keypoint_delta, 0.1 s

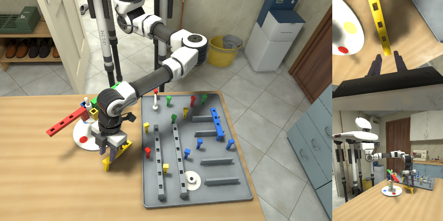R -166 680 346, -16 96 -24, 83 0 -55, 35. Base. Camera 761, 4 78 63, 100 -5 0

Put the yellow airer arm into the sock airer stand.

R500508499498500500499500501 B500500500
